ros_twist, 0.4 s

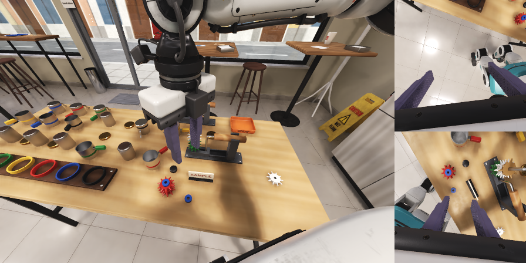R 352 -69 1061, 0 0 -100, 48 -88 0, 51. L 254 360 1240, 0 0 -100, 0 -100 0, 128. Base. Head -19 42. Camera 149 -27 1310, 70 -24 -67, -32 -95 0

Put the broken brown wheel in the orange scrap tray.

right_twist: {linear: {x: 0.218, y: -0.100, z: 0.071}, angular: {x: 0.00, y: 0.01, z: 0.00}}
right_gripper: {position: 0.066}
left_twist: {linear: {x: 0.000, y: 0.000, z: 0.000}, angular: {x: 0.00, y: 0.00, z: 0.00}}
left_gripper: {position: 0.128}
cmd_vel: {linear: {x: 0.000, y: 0.000}, angular: {z: 0.000}}
head: {pan: 0.00, tilt: 0.00}
